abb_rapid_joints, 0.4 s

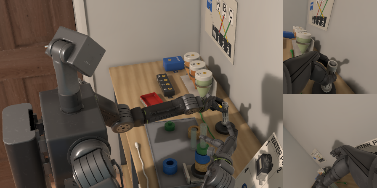R joints 18 29 -12 117 -88 42 -139, 488 -63 1164, -13 99 1, 98 13 15, 81, tips 13 -10 103, 18 89 104, 3 90 105, -11 90 102, -24 88 86. L joints 34 23 -13 65 -6 -36 104, 728 355 932, 77 -33 -54, -40 -92 -2, 20, tips 13 -24 104, 20 -56 105, 5 -58 105, -9 -36 47, -18 -35 43. Torso joints 779. Camera -10 -1100 2014, 21 83 -52, 96 -27 -5
T_ROB_R: MoveAbsJ [18.4,28.6,-12.4,117.3,-87.6,41.6,-138.7], vmax, fine, tool0;
T_ROB_R: g_MoveTo 80.6;
T_ROB_R: Set_thumb [12.5,-10.3,103.3];
T_ROB_R: Set_index [17.8,89.0,104.3];
T_ROB_R: Set_middle [3.3,89.6,105.3];
T_ROB_R: Set_ring [-10.6,89.9,102.2];
T_ROB_R: Set_little [-23.6,87.8,85.8];
T_ROB_L: MoveAbsJ [33.7,22.5,-13.3,64.7,-6.2,-36.0,103.7], vmax, fine, tool0;
T_ROB_L: g_MoveTo 20.4;
T_ROB_L: Set_thumb [12.8,-23.9,103.7];
T_ROB_L: Set_index [20.1,-55.8,105.3];
T_ROB_L: Set_middle [5.1,-58.1,105.2];
T_ROB_L: Set_ring [-8.7,-35.8,46.9];
T_ROB_L: Set_little [-18.3,-35.2,43.1];
Set_torso [778.7];

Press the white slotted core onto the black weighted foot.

T_ROB_L: MoveAbsJ [35.8,22.4,-15.2,63.5,-5.4,-40.3,100.8], vmax, fine, tool0;
T_ROB_L: g_MoveTo 5.2;
T_ROB_L: Set_thumb [12.7,-31.9,101.7];
T_ROB_L: Set_index [19.7,-53.0,104.7];
T_ROB_L: Set_middle [5.0,-52.2,103.6];
T_ROB_L: Set_ring [-9.0,-35.1,47.2];
T_ROB_L: Set_little [-17.9,-35.2,43.2];
